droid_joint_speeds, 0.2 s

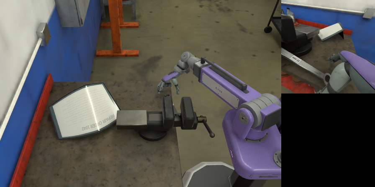R joints 62 81 39 45 -87 -58, 398 -346 48, 0 48 -88, 100 0 0, 93, tips 15 -9 122, 24 104 119, 6 101 123, -9 31 78, -18 32 70. Torso joints 696. Camera 564 708 1165, 0 -68 -73, -100 1 -1

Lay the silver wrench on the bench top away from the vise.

[0.00, 0.00, -0.003, 0.00, 0.00, 0.01, 0.00, 0.000, 0.009, -0.002, -0.001, -0.011, 0.006, -0.002, -0.037, 0.002, 0.000, 0.000, 0.000, 0.000, 0.000, 0.000, 0.000]
